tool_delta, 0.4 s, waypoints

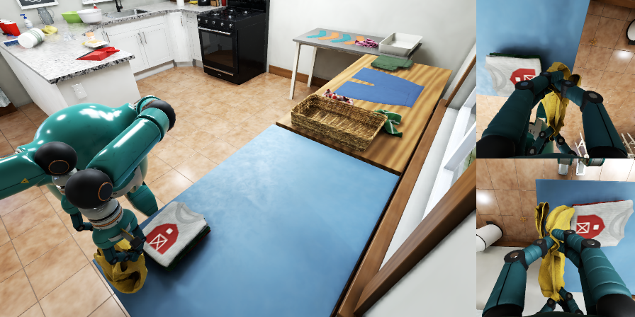R -393 551 363, -1 100 -2, 59 2 80, 0, tips 0 -10 145, 12 2 146, -12 4 147. L -274 546 274, 0 100 -2, -59 -1 -81, 0, tips 0 5 145, 12 4 144, -12 -7 148. Base. Camera 1574, -2 66 75, 100 3 0

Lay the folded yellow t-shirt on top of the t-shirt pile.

R508647551527499500500t500525485i500482490m500479488 L490354555473500500500t500476485i500515491m500523488 B500500500
